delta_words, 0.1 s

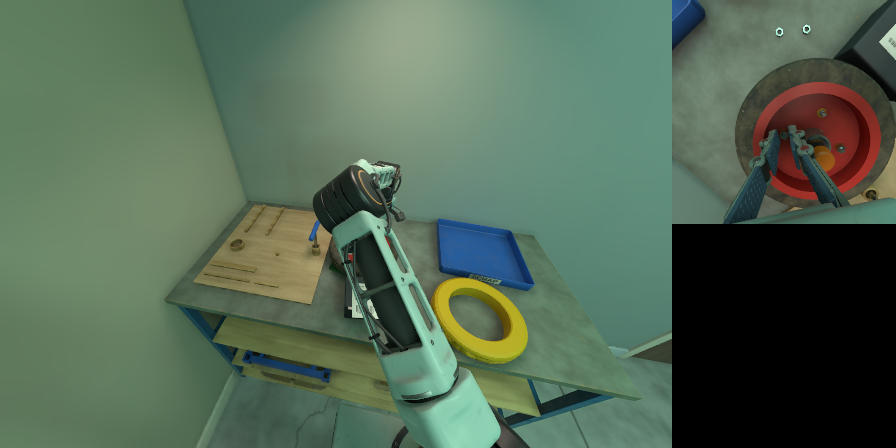R 151 603 603, 0 100 1, -62 1 -79, 18. Base. Camera 1593, 0 65 76, 100 0 0

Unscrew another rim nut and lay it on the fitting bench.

R down 1 cw 28 B500500500
